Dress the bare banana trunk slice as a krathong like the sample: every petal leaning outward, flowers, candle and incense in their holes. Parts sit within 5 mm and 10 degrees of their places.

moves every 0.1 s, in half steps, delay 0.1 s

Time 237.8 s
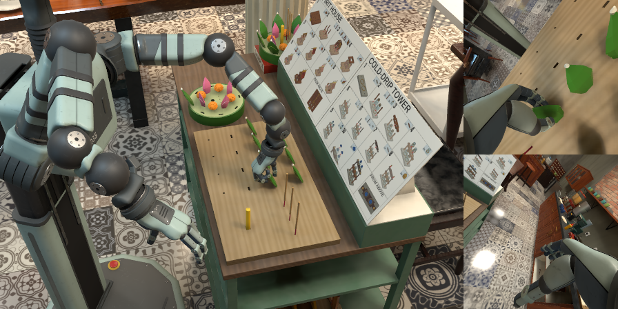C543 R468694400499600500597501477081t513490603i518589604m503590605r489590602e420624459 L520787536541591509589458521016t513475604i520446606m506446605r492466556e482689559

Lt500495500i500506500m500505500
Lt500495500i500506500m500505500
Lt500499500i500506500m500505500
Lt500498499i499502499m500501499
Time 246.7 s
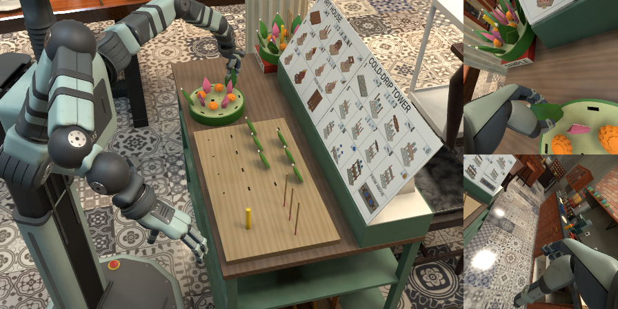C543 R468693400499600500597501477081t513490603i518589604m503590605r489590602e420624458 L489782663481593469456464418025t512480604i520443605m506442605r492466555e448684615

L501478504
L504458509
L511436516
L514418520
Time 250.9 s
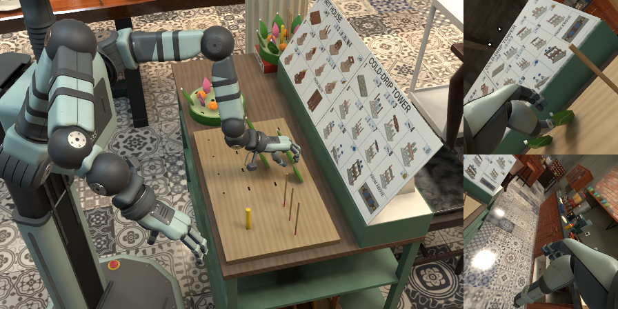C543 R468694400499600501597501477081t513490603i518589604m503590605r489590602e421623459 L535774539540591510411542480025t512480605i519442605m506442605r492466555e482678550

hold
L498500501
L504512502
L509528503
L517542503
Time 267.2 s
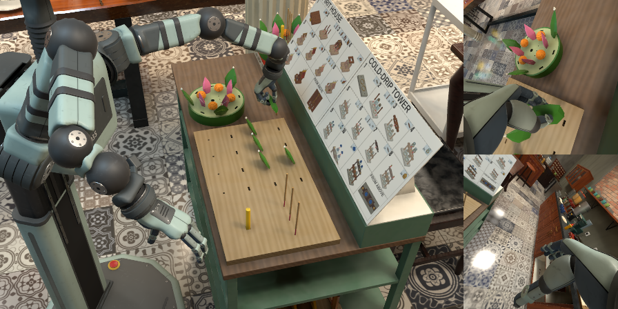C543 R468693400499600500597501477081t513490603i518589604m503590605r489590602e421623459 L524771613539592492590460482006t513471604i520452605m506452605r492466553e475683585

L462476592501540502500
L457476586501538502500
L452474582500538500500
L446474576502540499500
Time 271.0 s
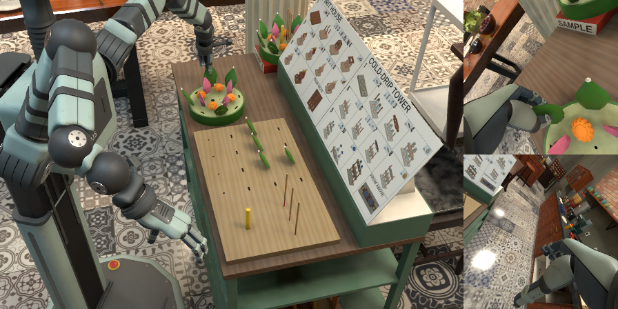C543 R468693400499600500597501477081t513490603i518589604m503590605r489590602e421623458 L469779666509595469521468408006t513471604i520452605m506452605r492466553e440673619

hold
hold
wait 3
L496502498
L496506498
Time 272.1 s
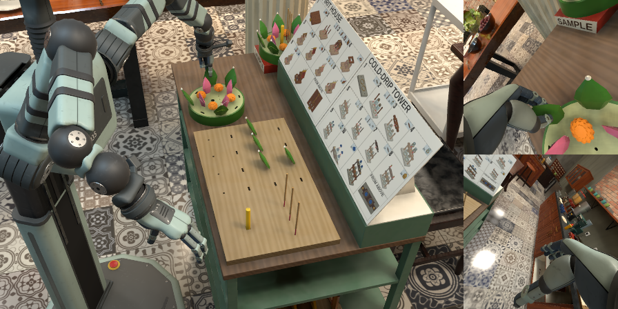C543 R468693400499600500597501477081t513490603i518589604m503590605r489590602e421623458 L469781666509595469521468408006t513471604i520452605m506452605r492466553e439675619

L499502498
L496502498t500498500
Lt500499500i500501500m500501500
Lt500501500i500499500m500499500
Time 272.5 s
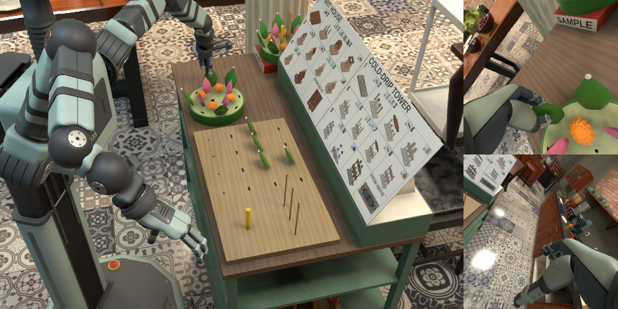C543 R468693400499600500597501477081t513490603i518589604m503590605r489590602e421623458 L469782666509595469521468408006t513471604i520452605m506452605r492466553e439677620

hold
Lt500501500i500498500m500498500
Lt500501500
Lt500503500i500497500m500497500
Lt500507500i500493500m500493500r500500501
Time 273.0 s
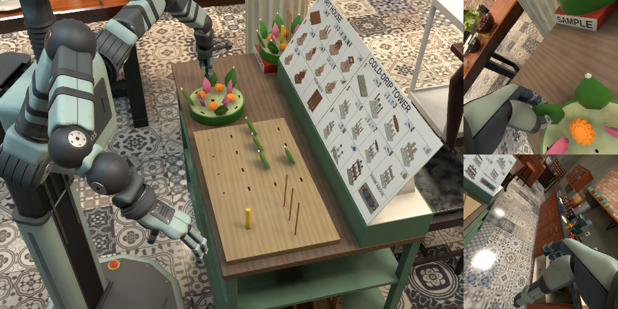C543 R468693400499600500597501477081t513490603i518589604m503590605r489590602e421623458 L469782666509595469521468408010t513472604i520450606m506450605r492466553e439677620

Li500493500m500493500
Lr500500502
hold
hold
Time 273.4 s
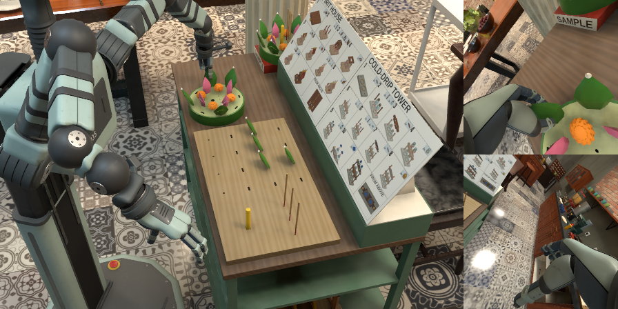C543 R468693400499600500597501477081t513490603i518589604m503590605r489590602e421623458 L469782666509595469521468408022t513478604i520443606m506443605r492466554e439677620

L497494499
L496478505
L495456511
L491432518
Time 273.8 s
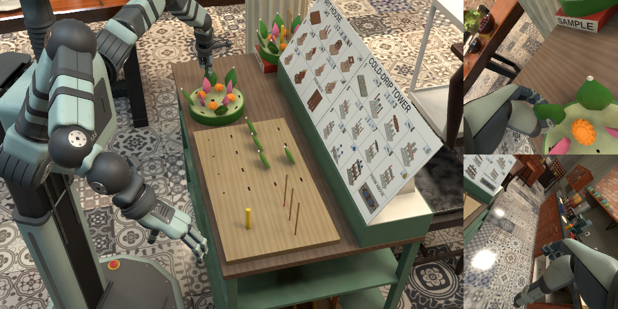C543 R468693400499600500597501477081t513490603i518589604m503590605r489590602e421623458 L469778668509595469521468408024t513479604i520443606m506443605r492466555e439673619

L490418521500498500500e505444482
L498414511500486500500e510444479
L511422495497474499500
L526440470497466499500
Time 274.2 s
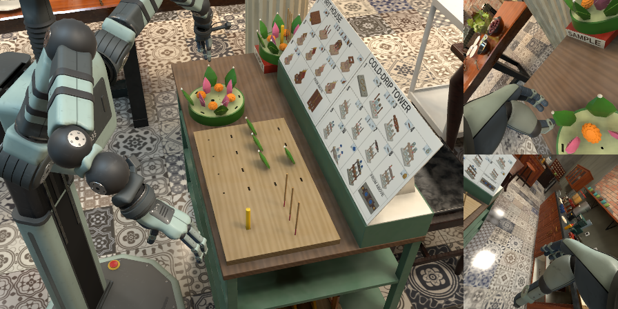C543 R468693400499600500597501477081t513490603i518589604m503590605r489590602e421623458 L469762670513595470529468410024t513479604i520443606m506443605r492466555e440662615

L536460453497462499500
L541478440497462499500
L542492437497462499500
L539502434497460499500
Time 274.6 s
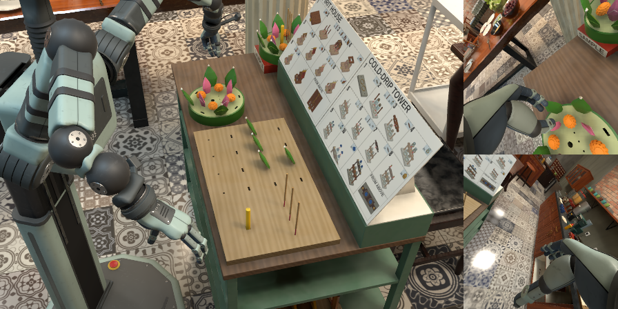C543 R468694400499600500597501477081t513490603i518589604m503590605r489590602e421623458 L478756659521594473553466422024t513479604i520443606m506443605r492466555e445658611

L538506432497460499500
L534508430497462499500
L531510430497462499500
L529510429499462498500
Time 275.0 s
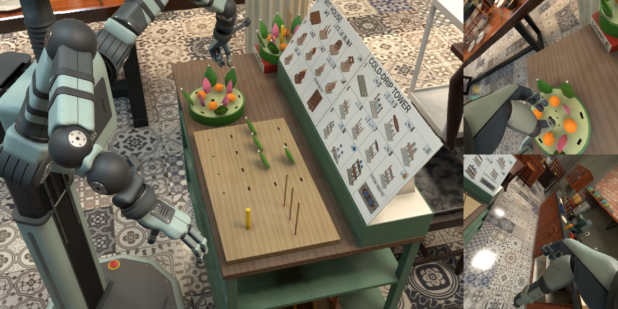C543 R468693400499600500597501477081t513490603i518589604m503590605r489590602e421623458 L485758647528593478570464438024t513479604i520443606m506443605r492466555e449658608

L525508427499460498500
L521508425498460497500
L518510424498462497500
L514510422498462497500
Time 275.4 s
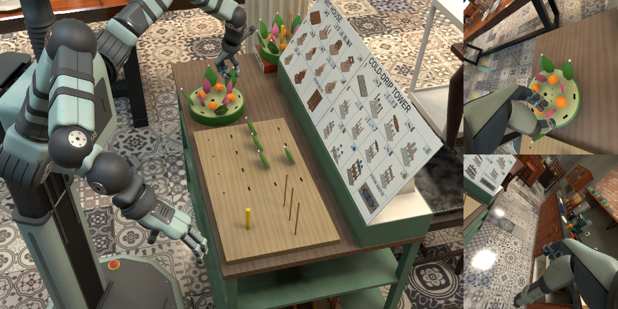C543 R468694400499600500597501477081t513490603i518589604m503590605r489590602e421623458 L492761630535593487585462464024t513479604i520443606m506443605r492466555e453660606

L511510422499460498500
L510512420499460498500
L507514419499462498500
L506516421498462497500
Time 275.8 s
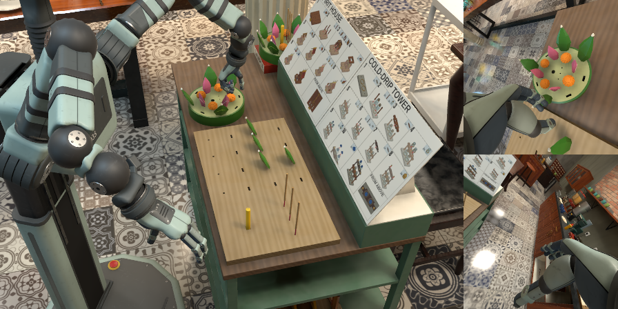C543 R468693400499600500597501477081t513490603i518589604m503590605r489590602e421623459 L495764614539592497592461489024t513479604i520443606m506443605r492466555e455662605

L507520422498460497500
L510528427501460497500
L514534436501464497500
L515534458499476498500
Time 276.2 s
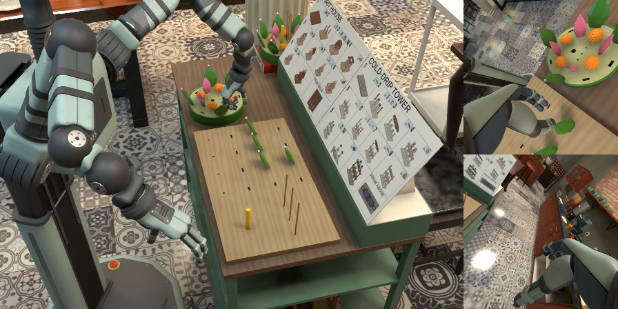C543 R468693400499600500597501477081t513490603i518589604m503590605r489590602e421623459 L498770599540591508590459515024t513479604i520443606m506443605r492466555e459667603

L514530481499486498500
L507518493
hold
hold
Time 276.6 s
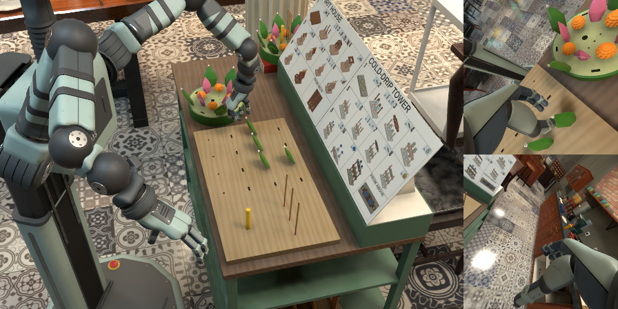C543 R468693400499600500597501477081t513490603i518589604m503590605r489590602e421623459 L500774596540591510589459520024t513479604i520443606m506443605r492466555e462670601

hold
L504512502
L509528503
L517542503
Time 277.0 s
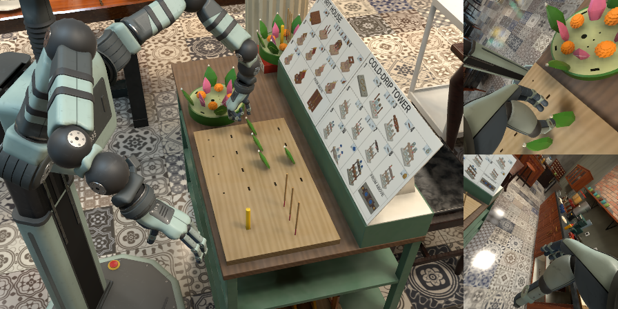C543 R468693400499600500597501477081t513490603i518589604m503590605r489590602e421623459 L501777597540591510589459520024t513479604i520443606m506443605r492466555e464672600

L521548502t500498500i500503500m499502500
L518544505t500497499m499502499
L512530504r500500499
L504514499t500501500r500500501
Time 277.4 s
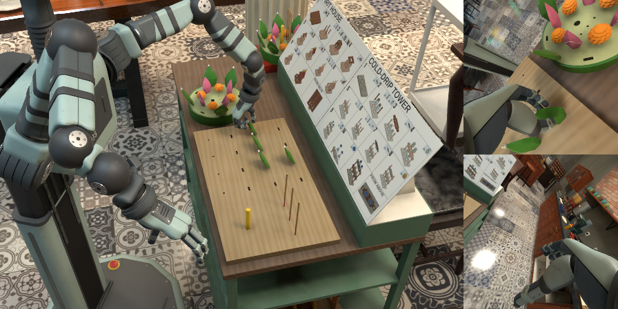C543 R468694400499600500597501477081t513490603i518589604m503590605r489590602e421623459 L505786598540591510589459520019t513476604i520445606m505445605r492466555e468679596

Lt500499500i499502499m500501500r500500499
hold
Lt500501501i500502500m500500501r500500501
Lt500498501i500503501m500503501r500500501
Lt500497500m500504500
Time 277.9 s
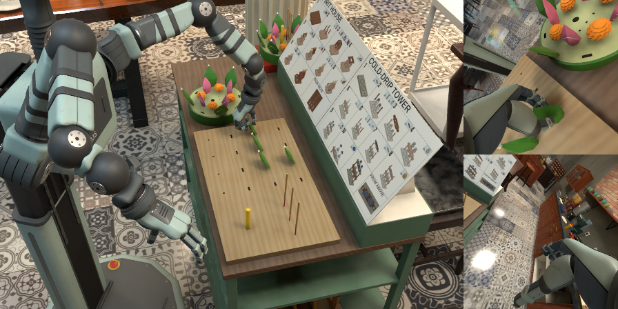C543 R468693400499600500597501477081t513490603i518589604m503590605r489590602e421623459 L505787598540591510589459520018t513477604i520447605m505445605r492466555e469679595

Lt500495500i500505500m500505500
Lt500495500i500507500m500505500
Lt500496500m500505500
Lt500495500i500507499m500505500
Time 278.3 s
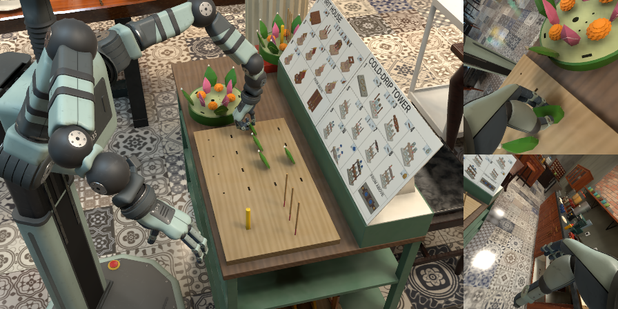C543 R468693400499600500597501477081t513490603i518589604m503590605r489590602e421623459 L505787598540591510589459520008t513473605i520452606m505451605r492466555e469679596

Lt500500499i500501499m500505500
Lt500497499i499503499m500501499
Lt500495499i499504499r500500499
L499496498t500494499r500500498
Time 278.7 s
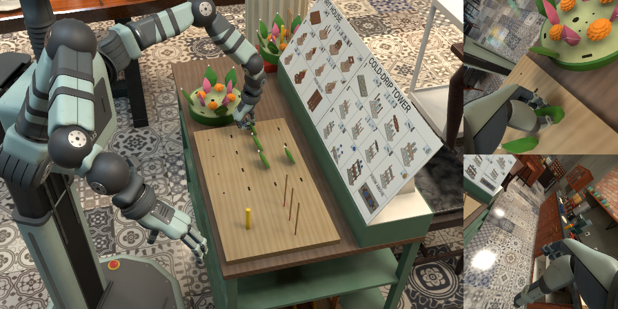C543 R468693400499600500597501477081t513490603i518589604m503590605r489590602e421623459 L505787598540591510589459520007t513474605i520454606m505454606r492466555e469679596

L499484498
L497466499m500501500r500500498
L494442502500502500500
L491424508500504500500
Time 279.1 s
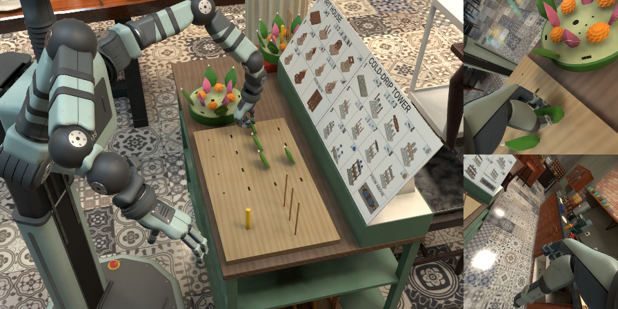C543 R468694400499600500597501477081t513490603i518589604m503590605r489590602e421623459 L505783598540591510589459520006t512473605i521455606m505453605r492466553e467675597

L484418530500512500500
L474422557498522501500
L463436577499526503500
L455454590501528502500
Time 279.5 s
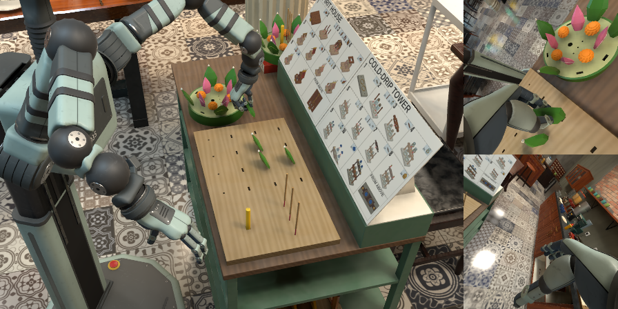C543 R468694400499600500597501477081t513490603i518589604m503590605r489590602e421623459 L503768604541591506590459513006t512473605i521455606m505453606r492466553e461667601

L448470594501528502500
L442480591501528502500t502495499i499503499m500502499
L435484589501528502500
L427486585501528502500
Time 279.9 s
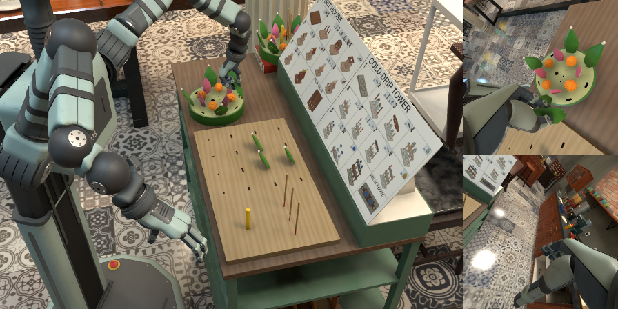C543 R468693400499600500597501477081t513490603i518589604m503590605r489590602e421623459 L491761626539592496591460492006t512472605i520455606m505453605r492466553e448661610

L423486578501530502500
L416490572501530502500e455472512
L410496567501528502500e471462496
L407502562501526502500e485462489
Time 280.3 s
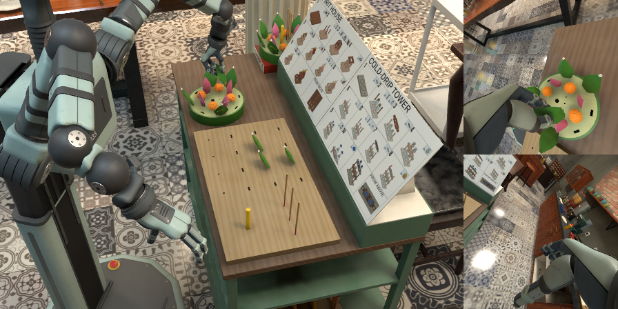C543 R468693400499600500597501477081t513490603i518589604m503590605r489590602e421623458 L474759642537592488588461473006t513472605i520455606m505453605r492466553e439656613

L407520555501526502500e499480491
L414538548503526501500e510504498
L433558534503524501500e521528502
L458564520501518502500e520544511
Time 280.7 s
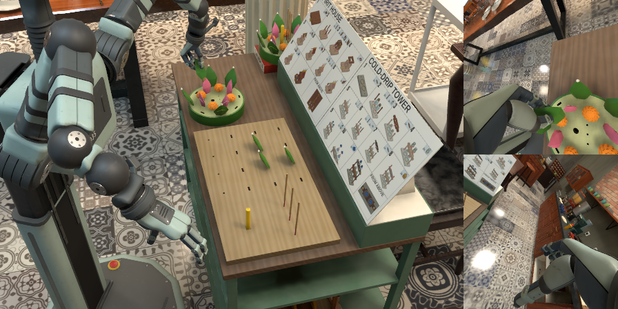C543 R468694400499600501597501477081t513490603i518589604m503590605r489590602e421623458 L456765653533593482582462456006t513472605i520455606m505453605r492466553e440655612

L477556509500510500500
L492540503
L497520499
hold
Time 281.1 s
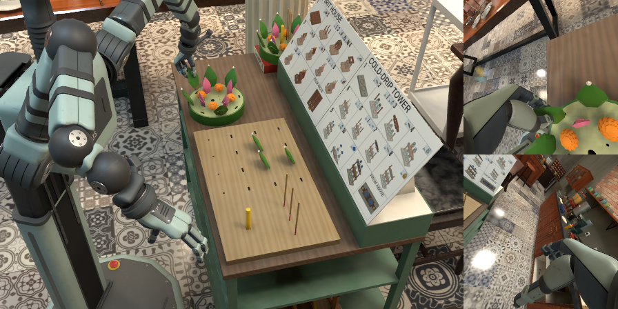C543 R468693400499600500597501477081t513490603i518589604m503590605r489590602e421623458 L452776655532593480579462451006t513472605i520455606m505453605r492466553e441662615

L498498497
hold
L499498498501498502500
L497502499499490503500
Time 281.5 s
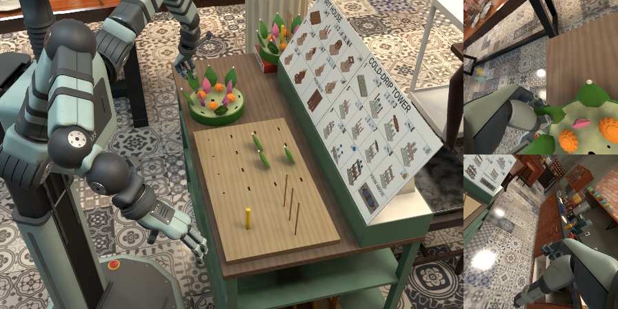C543 R468694400499600500597501477081t513490603i518589604m503590605r489590602e421623458 L452776654532593480579462451006t513472605i520455606m505453605r492466553e441663615

L496506501499482506500
L494504499498486504500
hold
L497498499
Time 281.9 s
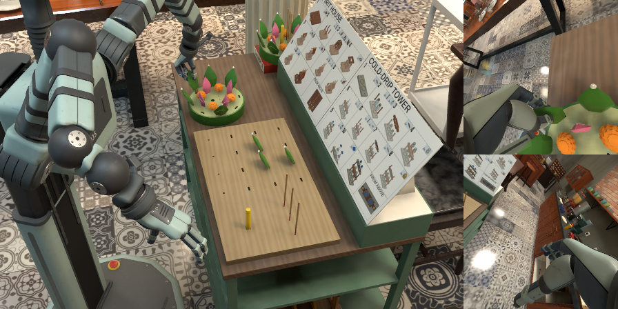C543 R468693400499600500597501477081t513490603i518589604m503590605r489590602e421623458 L452777655531593482584464458006t513472605i520455606m505453605r492466553e441664615

hold
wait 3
L497500499
L497502499
L499504498
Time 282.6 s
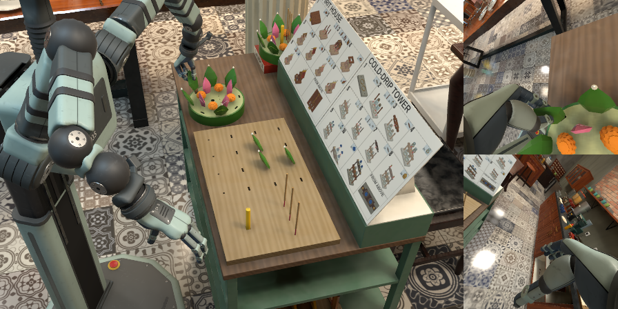C543 R468693400499600500597501477081t513490603i518589604m503590605r489590602e421623458 L452778655531593482584464458006t513472605i520455606m505453605r492466553e441665616

L499504498
L497504499
L497504499
hold
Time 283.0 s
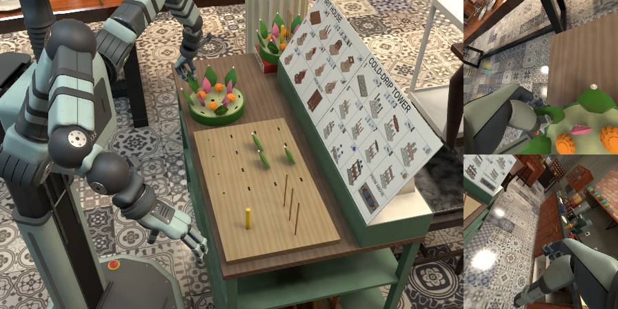C543 R468693400499600500597501477081t513490603i518589604m503590605r489590602e421623458 L452779655531593482584464458006t513472605i520455606m505453605r492466553e442666616

hold
hold
L496502498
L496506498
L499508498
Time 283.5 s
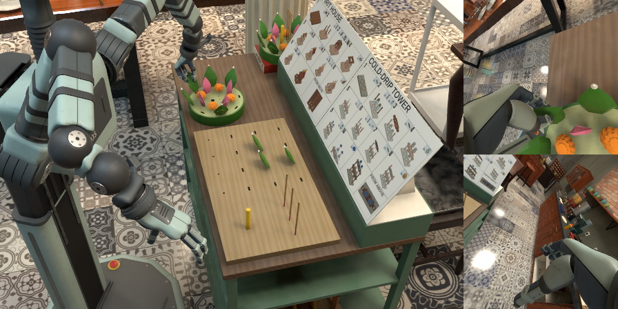C543 R468693400499600500597501477081t513490603i518589604m503590605r489590602e421623458 L452780655531593482584464458006t513472605i520455606m505453605r492466553e441666616

L499508498
L499508498
L497506499
L497504499
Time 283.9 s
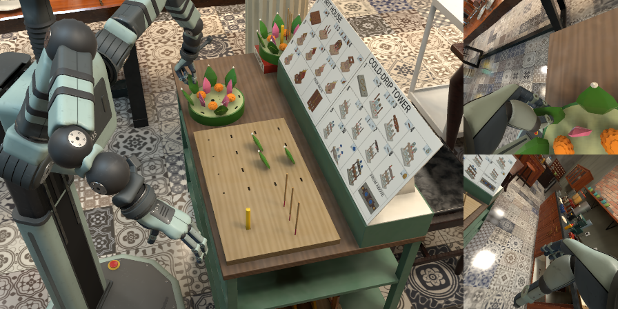C543 R468693400499600500597501477081t513490603i518589604m503590605r489590602e421623458 L452782655531593482584464458006t513472605i520455606m505453605r492466553e441669617

Lt501496499i499502499m500501500
Lt500499500i500501500
L498498497t500501500i500499500m500499500
hold
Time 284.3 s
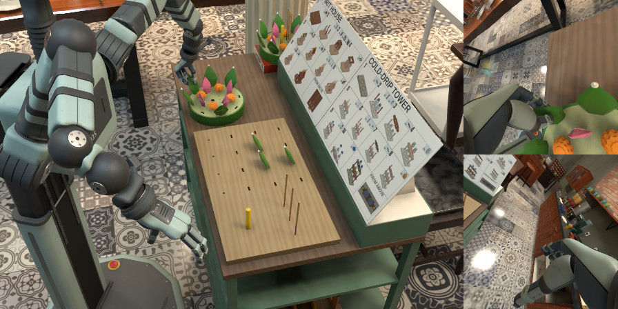C543 R468693400499600500597501477081t513490603i518589604m503590605r489590602e421623458 L452782655531593482584464458007t513473605i521454607m505453606r492466553e441669617

L499498498t500501500i500499500m500499500
Lt500501500i500499500m500498500
Lt500503500i500497500m500496500
Lt500506500i500491500m500493500r500500501
